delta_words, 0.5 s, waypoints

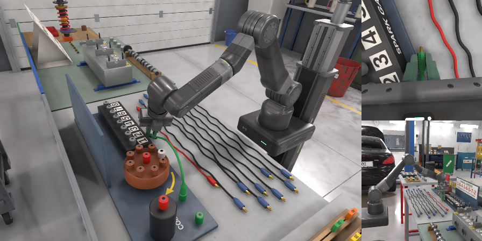R -74 563 721, -19 95 26, 96 12 26, 14. Base. Camera 590, 4 57 82, 100 -6 0

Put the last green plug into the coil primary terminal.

R right 24 up 43 near 24 tipnear 7 cw 8 tipright 2 close 14 B500500500
